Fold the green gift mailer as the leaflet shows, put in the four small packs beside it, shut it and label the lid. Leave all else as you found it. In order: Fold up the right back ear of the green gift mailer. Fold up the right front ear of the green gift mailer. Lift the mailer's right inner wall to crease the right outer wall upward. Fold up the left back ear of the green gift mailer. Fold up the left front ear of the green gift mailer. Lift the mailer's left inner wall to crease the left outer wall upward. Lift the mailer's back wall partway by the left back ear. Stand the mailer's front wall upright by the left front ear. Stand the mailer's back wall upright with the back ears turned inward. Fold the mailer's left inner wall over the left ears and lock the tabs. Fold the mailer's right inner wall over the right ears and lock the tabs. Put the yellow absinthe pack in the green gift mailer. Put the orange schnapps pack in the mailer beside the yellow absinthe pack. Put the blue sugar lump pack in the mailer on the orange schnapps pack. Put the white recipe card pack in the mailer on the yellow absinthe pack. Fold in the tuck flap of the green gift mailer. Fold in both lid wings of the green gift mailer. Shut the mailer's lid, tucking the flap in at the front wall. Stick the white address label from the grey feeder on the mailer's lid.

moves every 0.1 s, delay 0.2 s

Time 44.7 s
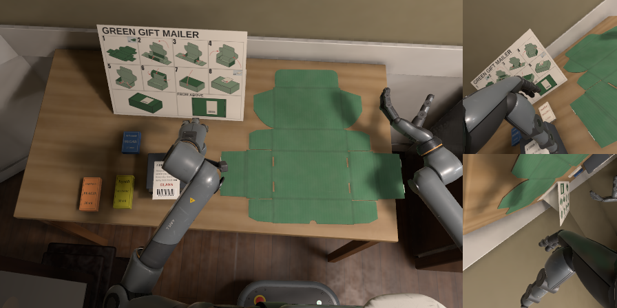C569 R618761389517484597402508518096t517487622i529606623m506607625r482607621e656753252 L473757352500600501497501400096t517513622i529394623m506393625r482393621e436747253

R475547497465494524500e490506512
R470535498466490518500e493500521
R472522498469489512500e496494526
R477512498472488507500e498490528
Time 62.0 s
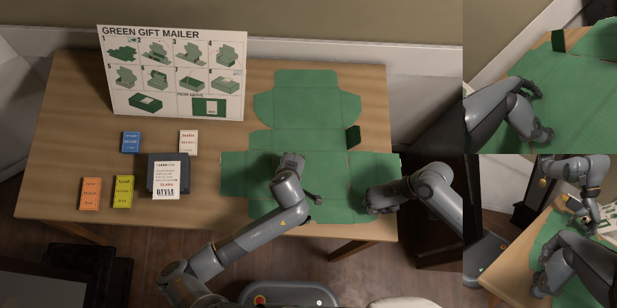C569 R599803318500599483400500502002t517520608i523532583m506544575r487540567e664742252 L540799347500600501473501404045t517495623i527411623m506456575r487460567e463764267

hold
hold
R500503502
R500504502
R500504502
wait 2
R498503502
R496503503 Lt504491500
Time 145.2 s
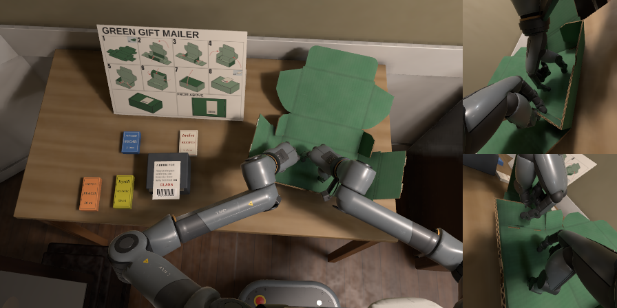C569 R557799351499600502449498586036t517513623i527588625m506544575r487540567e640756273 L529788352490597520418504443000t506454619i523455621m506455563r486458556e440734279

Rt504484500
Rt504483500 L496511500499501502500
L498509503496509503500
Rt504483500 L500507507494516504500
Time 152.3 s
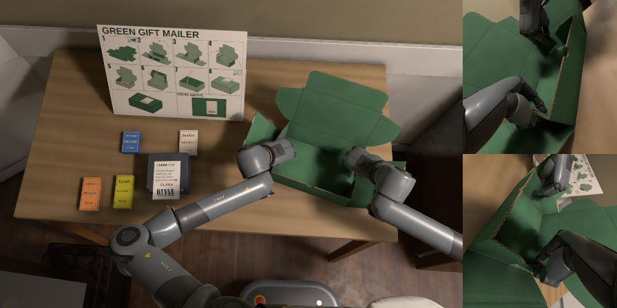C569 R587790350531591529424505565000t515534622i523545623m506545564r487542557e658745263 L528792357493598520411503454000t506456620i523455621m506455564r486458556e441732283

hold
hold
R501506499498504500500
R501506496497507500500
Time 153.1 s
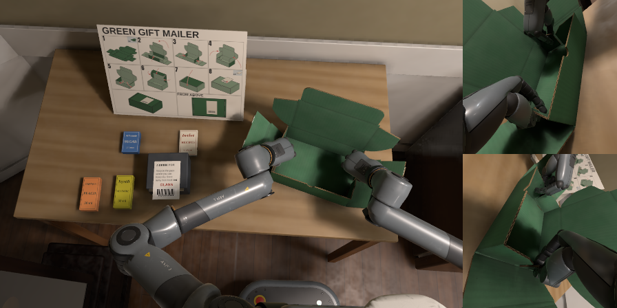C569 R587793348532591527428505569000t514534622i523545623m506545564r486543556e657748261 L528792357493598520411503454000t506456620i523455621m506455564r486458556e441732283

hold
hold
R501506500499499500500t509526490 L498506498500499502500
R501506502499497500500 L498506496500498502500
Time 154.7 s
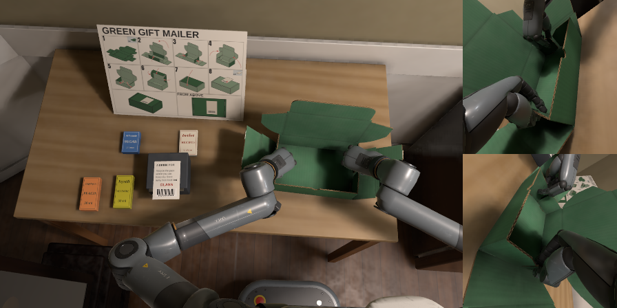C569 R586793355523591535411505546000t515534623i523545623m506545564r486543556e660740266 L528791349489598519422504438000t506455620i523454621m506455564r486458556e439738276

Li499514493
hold
L497508499498500502500
L497508501492501503500
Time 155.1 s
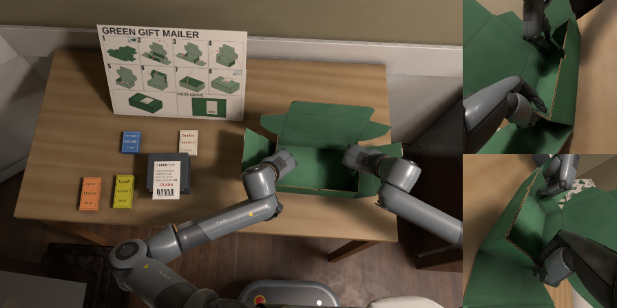C569 R586793355522591536410504544000t515534623i523545623m506545564r486543556e660739267 L528791348489598519423504437000t506454620i523454622m506455564r486458556e439738275

R502507502 L496507504486501504500
R501507502 L496507505483500504500
R501506501 L497506504482500503500
L498506503483500503500
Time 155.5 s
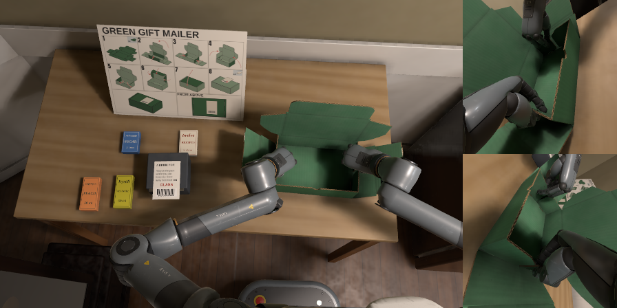C569 R586793355522591536410504544000t515534623i523545623m506545564r486543556e660739267 L528792349488599510422496437000t507454620i523453622m506455564r486458556e441736279

R500506500 L498506502485501503500
L497507501488501502500t513479490i499516491
L497508500491501502500
R501506501
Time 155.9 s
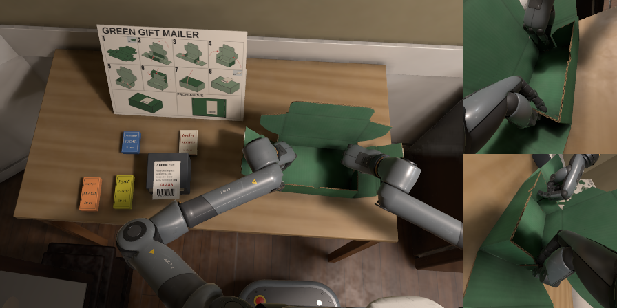C569 R586793355522591536410504544000t515534623i523545623m506545564r486543556e660739267 L528792350485598488423481439000t507453619i524452623m506455564r486458555e445733287

hold
hold
R501505500t505514495i499489494
R500503500t500499500i500499500
R500502500i500501500
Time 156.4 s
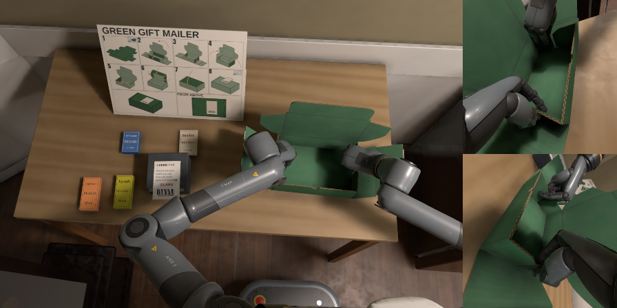C569 R586793355522591536410504544000t515534623i523546623m506545564r486543556e660740267 L528791350484597484423478441000t508453619i524452623m506455564r487458554e446732288

R499500500t500498500
R499497500t500498500i500501501 Lt512481491i499517490
R500491500i500503501
R501474501t501492500i501517502m500499504r500498504 L497509499
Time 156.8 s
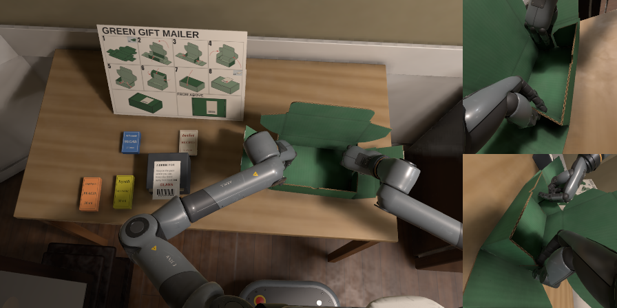C569 R585793354522591535410505544000t515531623i523546623m506545564r486543556e660739267 L528791350484597484423478440000t508453619i524452623m506455564r487458554e446732288

R501458499498502502500t502488501i503527500m500500506r500497506
R503454495493505508500t502485501i503528497m500500506r500497507 Lt511483493i498520488
R506460489488509513500t501491501i501513499m500500506r500499506
R508467486485511515500t500496500i500501500m500499505r500500504
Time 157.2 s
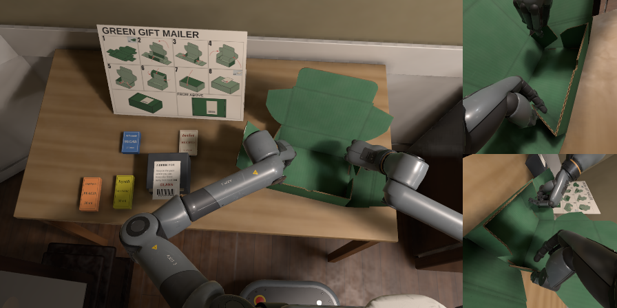C569 R586780353521592533411503546017t516522623i525567625m506544568r487541561e663735267 L528792350485597482423477441000t508451618i523453622m506455563r486458556e446732289

R511473485485511516500t500501500m500499504r500500503
R516477485486511517500t500503500i500497501
R524480484487511518500t500504500m500500501r500500501
R536485483491509517500
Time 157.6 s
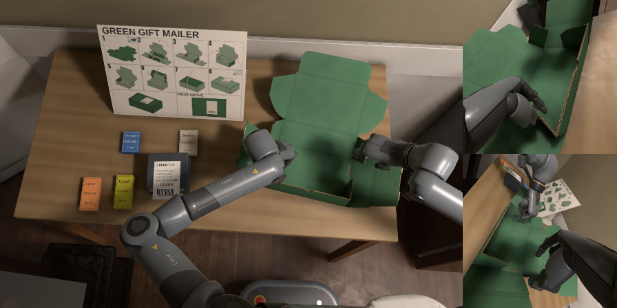C569 R589766347502599512420494559025t517517624i526573624m506544574r487540566e669725264 L528792350485597482423477441000t508452619i523454622m506455564r486458556e446732289

R546491483495507516500
R551495485498506515500
R548497487499505513500
R531499492500503508500e501492475
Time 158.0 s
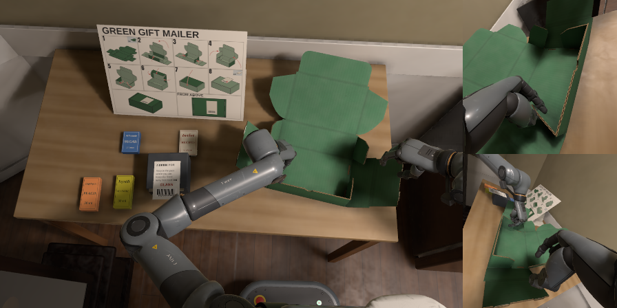C569 R605760339478598503430482570021t517520624i526572625m506544575r487540567e676711247 L528792350485597481423477441000t508452619i523454622m506455564r486458556e446732289

R513500498
hold
hold
hold
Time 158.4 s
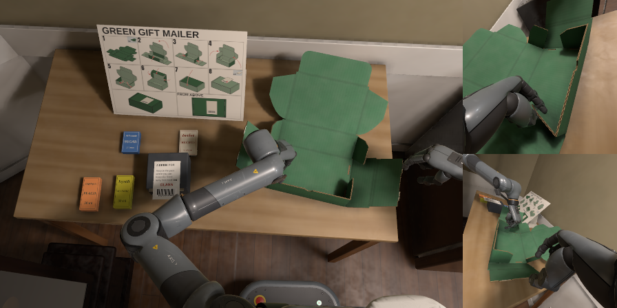C569 R615759336469595504435475572021t517520624i526572625m506544575r487540567e677706235 L528792350485597481423477441000t508452619i523454622m506455564r486458556e446732289

hold
R486504500500502494500t500502500i500497500
R472507499501504489500t501504499i500496499
R466507498502505488500t501513498i499487497m500500498r500500498
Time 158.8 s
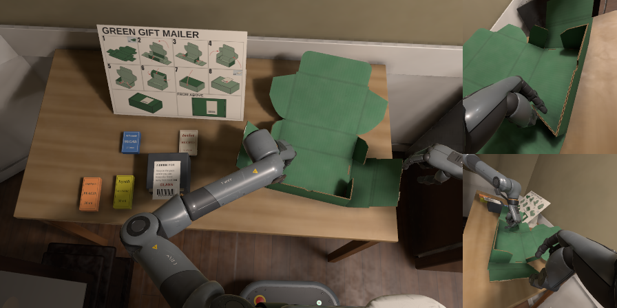C569 R615759336470595504435476572021t517520624i526572625m506544575r487540567e677706236 L528792350485597481423477441000t508452619i523454622m506455564r486458556e446732289

R463507497502505488500t500502500i500497500m500500501r500501500
R461508497503505487500t500509498i499491498m500500498r500500498
R461508498504506487500t499495501i500506502m500500501r500500501
R457511499504507485500
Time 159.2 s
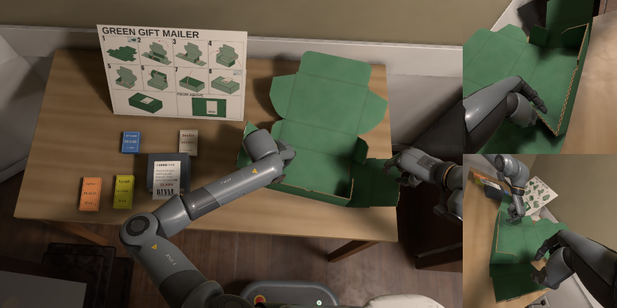C569 R601763335489599507437487576010t517528623i525564624m506544574r487540566e677701243 L528792350485597481423477441000t508452619i523454622m506455564r486458556e446732289

R452517500504508482500t500494501i501507501
R462529502503506485500
R483542505502503492500i500501500
R498536504501501497500
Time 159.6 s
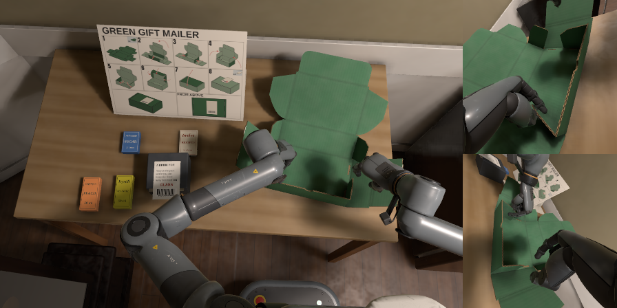C569 R583769335512599512443497582016t517524623i525568625m506544575r487540566e669728258 L528792350485597481423477441000t508452619i523454622m506455564r486458556e446732289

R502518501
hold
hold
hold
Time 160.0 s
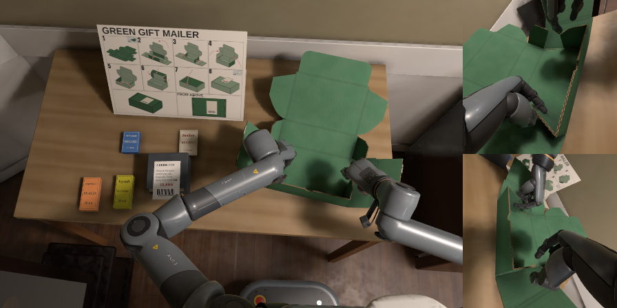C569 R582781336517598513445499583016t517524623i526569625m506544575r487540567e663738262 L528792350485597481423476441000t508452619i523454622m506455564r486458556e446732289

hold
R501507501t500501500i500498500
R501514502t500504500i500494500
R501518503
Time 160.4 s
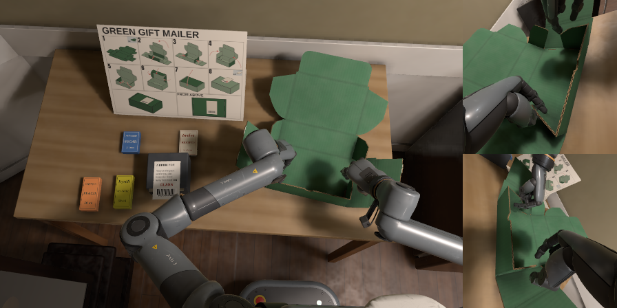C569 R582781336517598513445499583016t517524623i526569625m506544575r487540567e663738262 L528792350485597481423477441000t508452619i523454622m506455564r486458556e446732289

R501516503t500504500i500494499
R501510502t500503500i500494499
Rt500503500i500495500
Rt500503500
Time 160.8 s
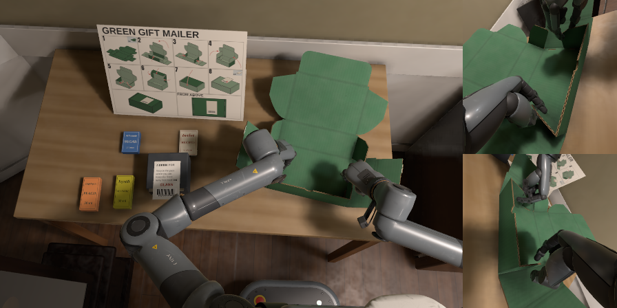C569 R582788337518598512445499583009t517528623i525562625m506544575r487540567e663740260 L528792350485597481423477441000t508452619i523454622m506455564r486458556e446732289

Rt500504500i500496500
Rt500504500i500495500
Rt500504500i500495500
Rt500504500
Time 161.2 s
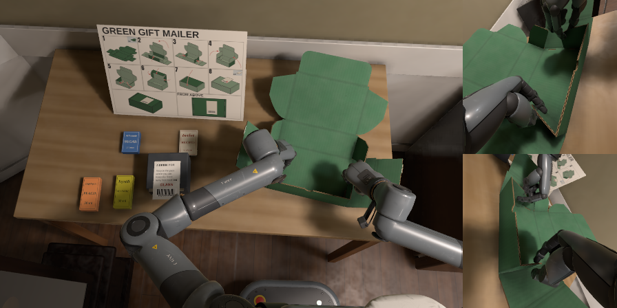C569 R583788337517598513445499583002t517532623i524557625m506544575r487540567e663740260 L528792350485597481423477441000t508452619i523454622m506455564r486458556e446732289

Rt500504500i500500499
Rt500504500
Rt500504500
Rt500504500
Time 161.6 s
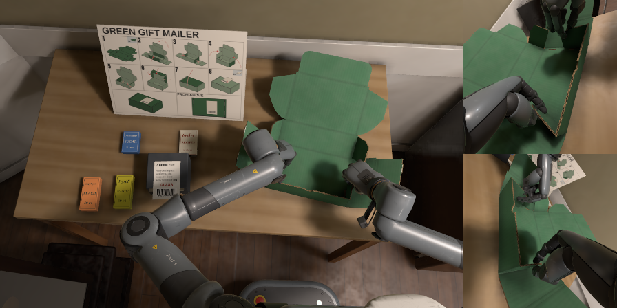C569 R582788337517598513445499583000t517536623i524556625m506544575r487540567e662740260 L528792350485597481423477441000t508452619i523454622m506455564r486458556e446732289

Rt500504500i500501500
R500502501t500502499i500497499
R500503501t501508497i499490497m500500498r500500498
Rt501511495i499488495m500500497r500500497
Ri499490496
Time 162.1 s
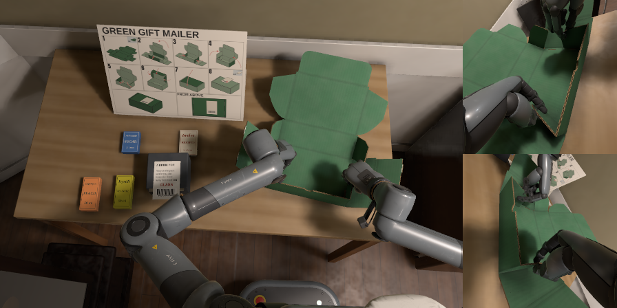C569 R583789337517598513445499583000t517540623i524556624m506544575r487540566e663740260 L528792350485597481423477441000t508452619i523454622m506455564r486458556e446732289

Rt502511496i499490496m500500497r500500497
Rm500500497r500500497
Ri499490496m500500497
R501501501500499500500t503511496m500500497r500500497 L498505497499499502500
R502501502500498500500i499489495m500500497 L499505495499498502500
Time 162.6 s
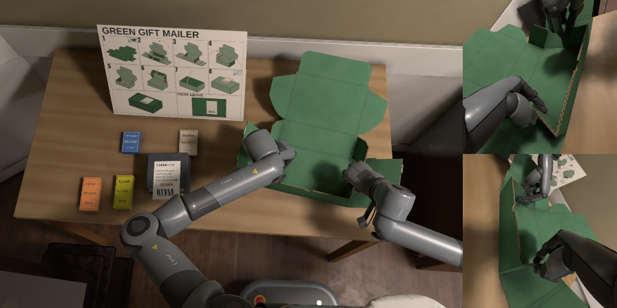C569 R583789337517598513445499583000t516542622i524554624m506544570r487540562e662741260 L528792350485597481423477441000t508452619i523454622m506455564r486458556e446732289

R505501504500496500500t503512496i499488495m500500497r500501497 L501506493499496501500
R508501506500494499500t503514495i499486494m500500497 L502505491499495501500
R509501507500493499500t504515494i499486494m500500497r500501498 L503505489499494502500e498501498
R509501507500493500500m500501498r500501498 L503505490499493502500
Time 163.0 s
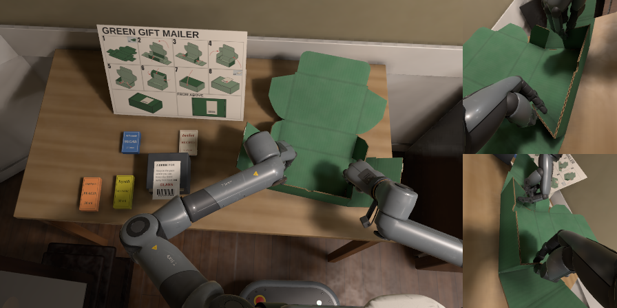C569 R583789338516598514441499581000t516542622i524554624m506544566r487541559e663739260 L529792349486597480425477437000t508451619i523455622m506455564r486458556e446733288

R509501507500494500500r500501499 L503505490499493502500
R508501507500494500500i499485493r500501499 L503505490499494502500
R507501506500495499500 L503505491499495502500
R506501505500496499500 L502505493499497502500
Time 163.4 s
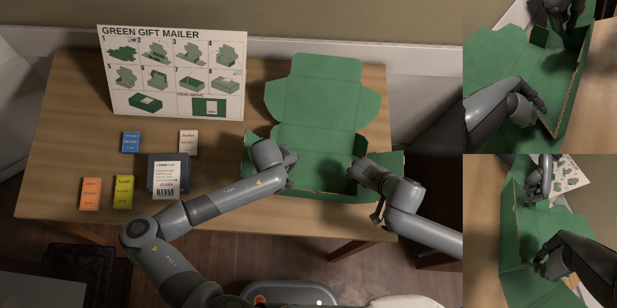C569 R586789340515598515433499575000t516542622i524554624m506545564r487542557e666735260 L531792345488597479432476430000t508451619i523454622m506455564r486458556e446734287

hold
hold
hold
Lt511487495i499514491m500500501r500500501
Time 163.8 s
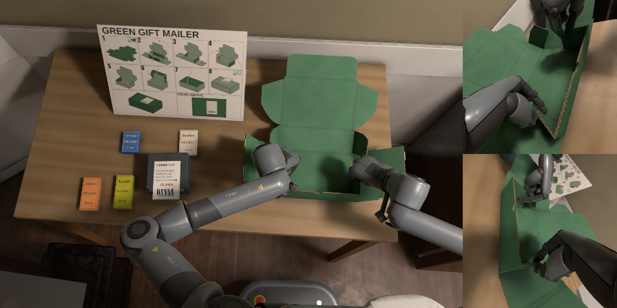C569 R588789341515598516430499571000t516542622i524554624m506545564r486543556e667732260 L532792344489597478435476428000t508451619i523454622m506455564r486458556e446735287

R501502501 L499504498t508501500i500500498m500499503r500501505
R501503501 L499503498t505517504i501483503m500501506r500502508
R501503500 L500502499t504523504i502478503m500501507r500500507
R500503500 L501500499500500501500t504525504i502476504m500500506r500500506
R500504500 L501497500t507519502i501484501m500500505r500501503
L500486500t509513501i501496500m500501504r500501502
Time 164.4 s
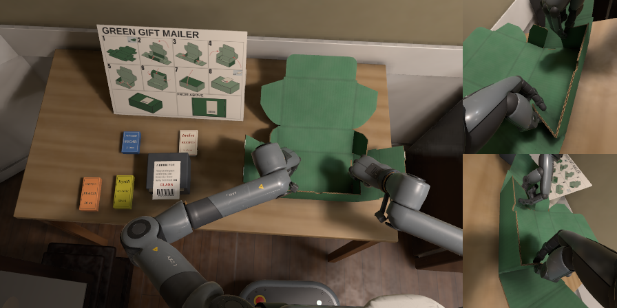C569 R588789341515598516430499571000t516542622i524553623m506545564r486543556e667733260 L532793344488597478435475428000t511464622i525442624m506455569r487459563e446735287

L499475500t508508501i500502500
L499466503500502500500t505503500
L499463508500505500500t503499500
L497471520501511501500t498488498i499507498m500500499r500500499
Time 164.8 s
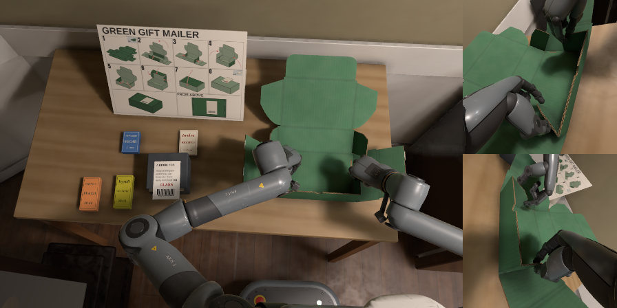C569 R588789341515598516430499571000t515542622i524553623m506545564r486543556e667733260 L532787344488597478435475428024t519484624i526429625m506456575r487460566e445733288

L496481532501517500500t498477496i499516495m500500497r500500497
L496488538502520500500t496499500i500499500m500500501r500500501
L496492539502521500500t498504501i501495502m500500501r500500501
L497494539502521500500t498507502i501491503m500500502
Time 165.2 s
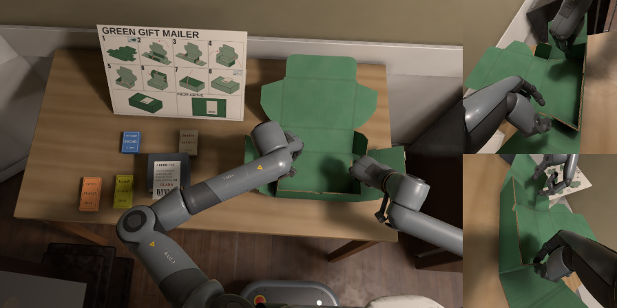C569 R588789341515598516430499571000t515542622i524553623m506545564r486543556e667733260 L530774351484597482425476438010t519474622i525438623m506456574r487460565e447726293

Rt506515494 L496496538503521500500
L494507531503517500500
L493517522502512500500i500499500
L495515512501507500500
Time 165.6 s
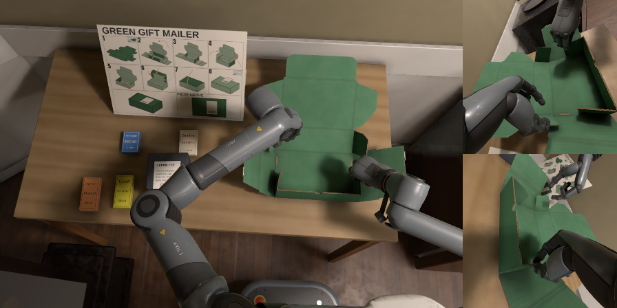C569 R588789341515598516430499571000t515542622i524553623m506545564r486543556e667733260 L529771368480597490409478464016t517477624i525432625m506456575r487460566e455723301

hold
hold
hold
hold
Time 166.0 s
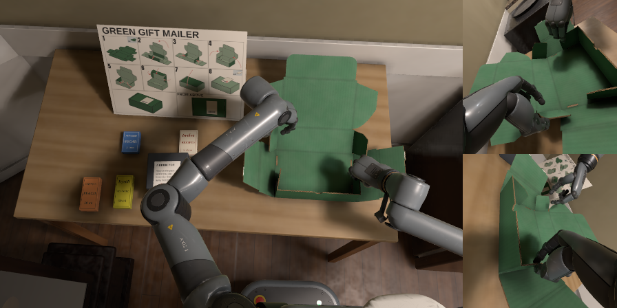C569 R588789341515598516430499571000t515542622i524553623m506545564r486543556e667733260 L527776374479598494406478475016t517476624i525432625m506456575r487460566e459724303

hold
L500500499
L500499498
hold
hold
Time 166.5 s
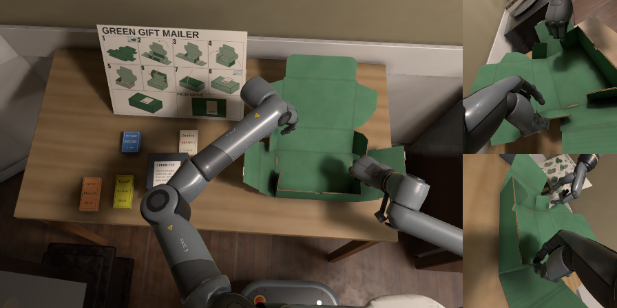C569 R588789341515598516430499571000t515542622i524553623m506545564r486543556e667733260 L527776374479598495406478474016t517476624i525431625m506456575r487460566e459724303

hold
L498509499t500495500i500505500
Rt507515494 L497517498
L496521497500499500500t500495500i500505500
